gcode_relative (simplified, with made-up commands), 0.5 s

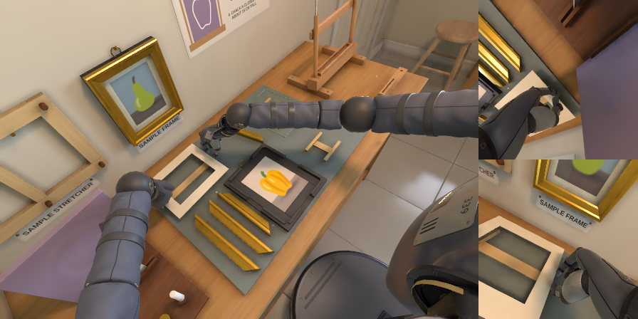R 687 77 42, -3 25 -97, 99 12 0, 7, tips 14 31 124, 15 62 126, 6 44 75, -10 40 66, -21 39 59. L 690 306 93, 90 -2 -44, 43 25 87, 0, tips 33 -78 95, 32 -110 121, 6 -40 64, -10 -37 59, -22 -38 55. Base. Camera 197 297 691, 49 -34 -80, -68 -73 -11

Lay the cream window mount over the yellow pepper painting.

T1 G91 G1 X-6.8 Y-22.3 Z12.3 A-0.2 B0.2 C14.3 S6.9
T1 M100 (thumb) 1.9 -0.4 0.4
T2 G91 G1 X-56.6 Y-29.2 Z10.4 A-0.8 B3.8 C13.1 S0.0
T2 M100 (index) -3.3 1.5 1.1
